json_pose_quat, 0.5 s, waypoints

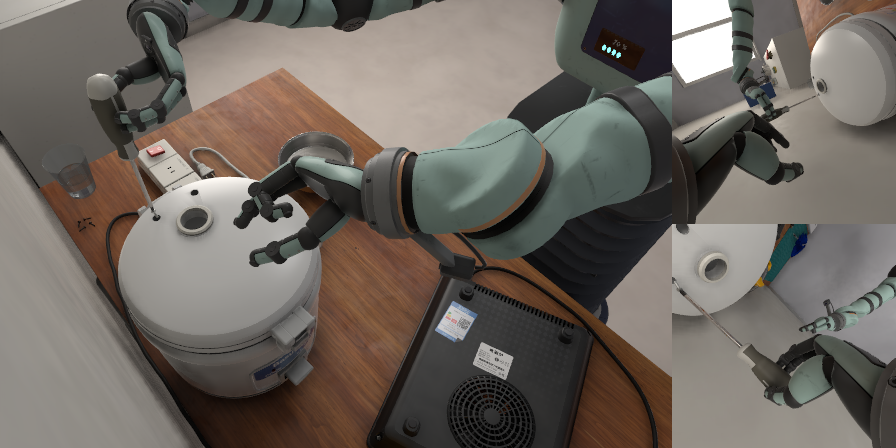R 741 -268 422, 96 25 -9, -25 97 -6, 23, tips 13 20 105, 20 56 106, 5 56 105. L 724 -47 427, 85 -25 -47, 28 96 0, 15, tips 13 -20 104, 13 -59 105, 5 -37 62. Camera 834 185 778, -39 -45 -80, -76 65 1
{"right": {"position": [0.741, -0.268, 0.422], "rotation": [0.672, -0.114, 0.729, 0.065], "gripper": 0.023, "thumb": [0.013, 0.020, 0.105], "index": [0.020, 0.056, 0.106], "middle": [0.005, 0.056, 0.105]}, "left": {"position": [0.724, -0.047, 0.427], "rotation": [0.510, 0.122, 0.848, -0.073], "gripper": 0.015, "thumb": [0.013, -0.020, 0.104], "index": [0.013, -0.059, 0.105], "middle": [0.005, -0.037, 0.062]}}

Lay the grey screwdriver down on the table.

{"right": {"position": [0.741, -0.269, 0.432], "rotation": [0.672, -0.115, 0.729, 0.064], "gripper": 0.008, "thumb": [0.014, 0.038, 0.100], "index": [0.019, 0.047, 0.103], "middle": [0.005, 0.049, 0.103]}, "left": {"position": [0.724, -0.047, 0.426], "index": [0.012, -0.059, 0.105], "middle": [0.005, -0.037, 0.063]}}
